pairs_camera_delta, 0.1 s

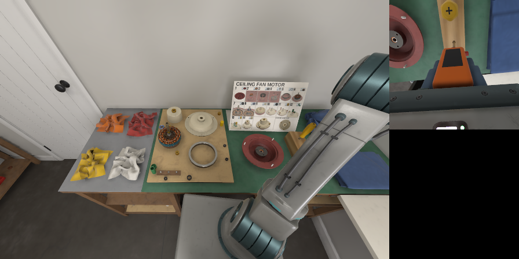R 579 18 622, 0 64 77, 100 3 -3, 42. Base. Camera 717, 0 -64 -77

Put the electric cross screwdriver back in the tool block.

position x=-1 y=+10 z=+11 grip=-10 | base forward=+0 left=+0 turn_left=+0.0
